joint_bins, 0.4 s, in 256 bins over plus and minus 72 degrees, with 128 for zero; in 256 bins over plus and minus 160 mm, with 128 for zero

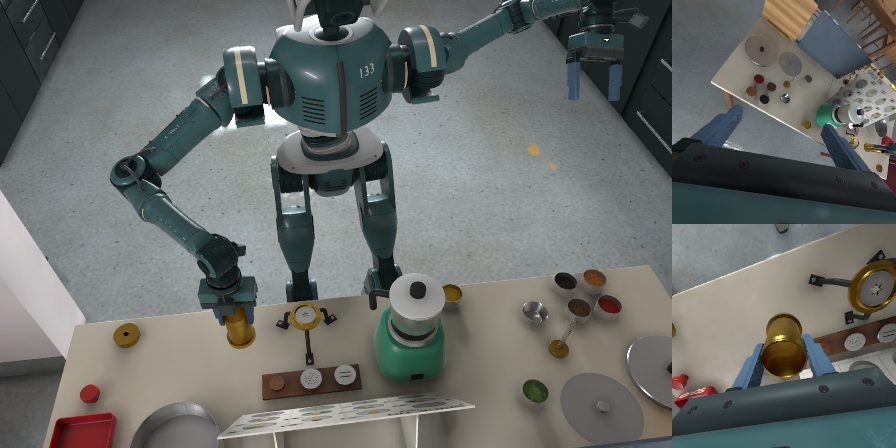R joints 63 55 -69 94 -105 90 -134, 477 -306 136, 0 1 -100, 16 99 1, 51. L joints 81 118 -46 110 -64 82 15, 303 511 469, 63 -11 -77, 17 -95 27, 110. Torso joints 419. Base. Camera 1149 -191 1107, -68 11 -73, 19 98 -2

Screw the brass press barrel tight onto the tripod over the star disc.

139 113 127 129 131 140 113 96 128 128 128 128 128 128 128 255 128 128 128 128
